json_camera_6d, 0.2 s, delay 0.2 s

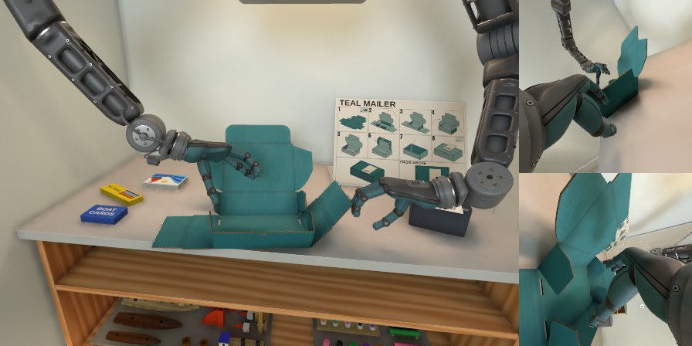R -57 30 682, 58 81 -4, 70 -47 54, 96, tips 15 -12 123, 21 105 124, 4 106 125, -13 106 122. L 238 94 651, -57 71 41, 79 61 4, 46, tips 15 -16 125, 21 -76 125, 4 -77 125, -12 -77 122. Base. Camera 387, 2 -93 -36
{"right": {"position": [-0.057, 0.030, 0.682], "rotation": [-0.425, 0.343, 0.838, 0.697, -0.467, 0.544], "gripper": 0.096, "thumb": [0.015, -0.012, 0.123], "index": [0.021, 0.105, 0.124], "middle": [0.004, 0.106, 0.125], "ring": [-0.013, 0.106, 0.122]}, "left": {"position": [0.238, 0.094, 0.651], "rotation": [0.226, -0.344, 0.911, 0.791, 0.611, 0.035], "gripper": 0.046, "thumb": [0.015, -0.016, 0.125], "index": [0.021, -0.076, 0.125], "middle": [0.004, -0.077, 0.125], "ring": [-0.012, -0.077, 0.122]}, "base": [0.000, 0.000, 0.000]}

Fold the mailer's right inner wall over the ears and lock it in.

{"right": {"position": [-0.076, 0.032, 0.694], "rotation": [-0.269, 0.774, 0.573, 0.357, -0.473, 0.806], "gripper": 0.096, "thumb": [0.015, -0.013, 0.123], "index": [0.021, 0.105, 0.124], "middle": [0.004, 0.106, 0.125], "ring": [-0.013, 0.106, 0.122]}, "left": {"position": [0.238, 0.095, 0.651], "rotation": [0.226, -0.344, 0.911, 0.791, 0.611, 0.035], "gripper": 0.046, "thumb": [0.015, -0.016, 0.125], "index": [0.021, -0.076, 0.126], "middle": [0.004, -0.078, 0.125], "ring": [-0.012, -0.077, 0.122]}, "base": [0.000, 0.000, 0.000]}
